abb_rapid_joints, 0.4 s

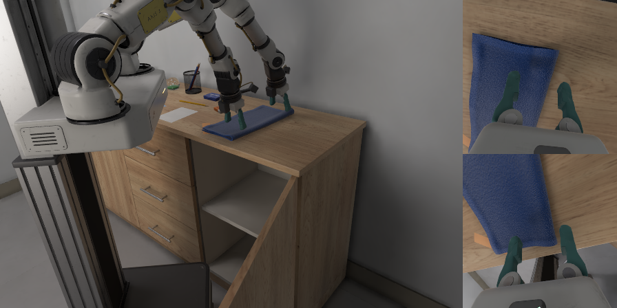R joints -45 58 9 87 -11 23 21, 361 220 837, 10 20 -98, 62 -78 -9, 61. L joints 5 61 -16 84 4 23 24, 538 361 837, 17 25 -95, 63 -77 -9, 61. Torso joints 697. Camera 316 -885 1278, 2 89 -45, 100 -5 -6
T_ROB_R: MoveAbsJ [-45.4,58.0,8.8,87.2,-11.4,22.9,21.2], vmax, fine, tool0;
T_ROB_R: g_MoveTo 60.7;
T_ROB_L: MoveAbsJ [4.8,60.8,-16.0,84.4,3.9,22.9,23.6], vmax, fine, tool0;
T_ROB_L: g_MoveTo 61.1;
Set_torso [696.6];

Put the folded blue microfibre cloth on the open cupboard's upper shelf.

T_ROB_R: MoveAbsJ [-46.4,63.3,8.1,84.0,-11.7,20.9,21.6], vmax, fine, tool0;
T_ROB_L: MoveAbsJ [7.1,66.1,-14.3,80.4,4.2,22.2,22.4], vmax, fine, tool0;
